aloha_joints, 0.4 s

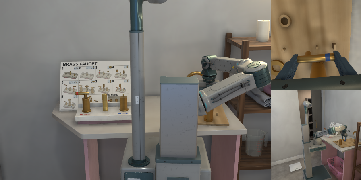R joints 81 68 95 114 110 -83 34, 474 -184 92, 5 0 -100, -2 -100 0, 74. Torso joints 496. Base. Camera -1300 51 706, 95 8 -29, 8 -100 -2
[1.422, 1.195, 1.652, 1.991, 1.921, -1.447, 0.587, 0.68, 0.496, 0.000, 0.000, 0.000]

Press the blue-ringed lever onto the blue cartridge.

[1.303, 1.097, 1.755, 2.053, 2.037, -1.466, 0.764, 0.58, 0.496, 0.000, 0.000, 0.001]
